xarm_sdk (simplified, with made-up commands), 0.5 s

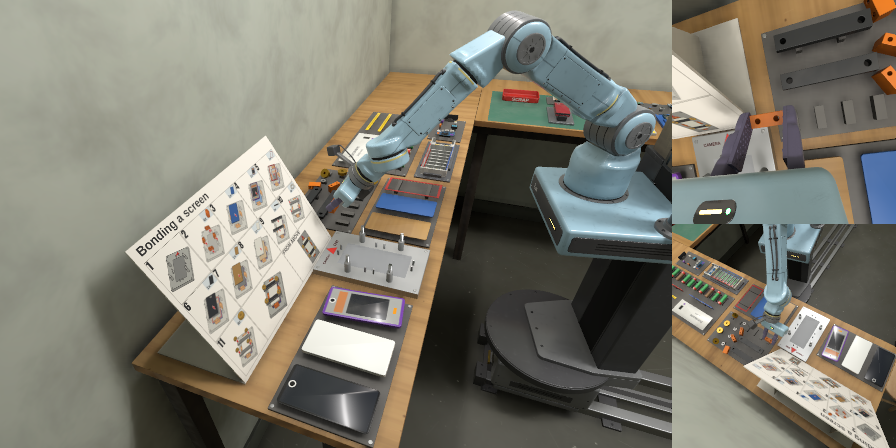R 734 198 81, 63 -12 -77, -21 -98 -1, 35. Base. Camera 582 1012 619, 15 -79 -60, -99 -17 -3
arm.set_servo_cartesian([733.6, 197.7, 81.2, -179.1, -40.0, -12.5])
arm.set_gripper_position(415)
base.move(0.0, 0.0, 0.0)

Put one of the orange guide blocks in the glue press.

arm.set_servo_cartesian([682.5, 235.5, 94.9, -179.8, -40.0, -47.1])
arm.set_gripper_position(319)
base.move(0.0, -0.1, 0.0)
